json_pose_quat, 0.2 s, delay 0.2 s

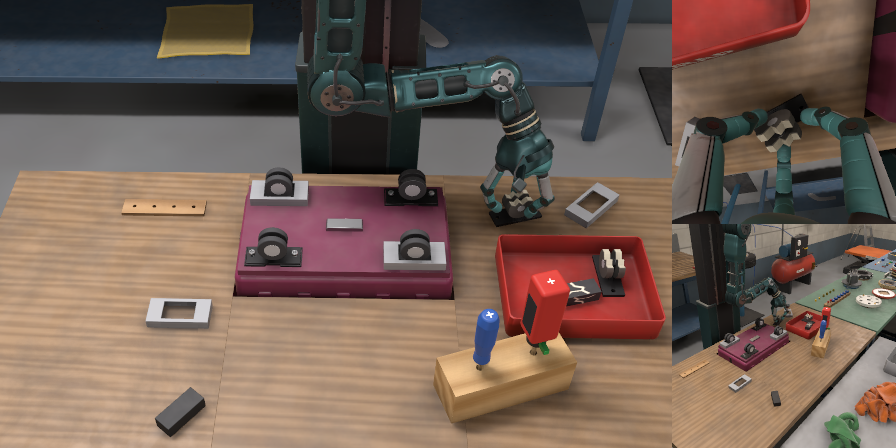R 105 281 38, 0 0 -100, -66 -75 0, 46, tips 0 -31 153, 27 16 153, -27 16 153. Base. Camera 1205 39 1096, -70 -5 -72, -6 100 -1
{"arm": {"position": [0.105, 0.281, 0.038], "rotation": [0.002, 0.936, -0.351, 0.000], "gripper": 0.046, "thumb": [0.000, -0.031, 0.153], "index": [0.027, 0.016, 0.153], "middle": [-0.027, 0.016, 0.153]}, "base": [0.000, 0.000, 0.000]}

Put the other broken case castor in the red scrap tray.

{"arm": {"position": [0.105, 0.281, 0.037], "rotation": [0.001, 0.936, -0.351, -0.001], "gripper": 0.019, "thumb": [0.000, -0.023, 0.153], "index": [0.019, 0.011, 0.153], "middle": [-0.019, 0.011, 0.153]}}
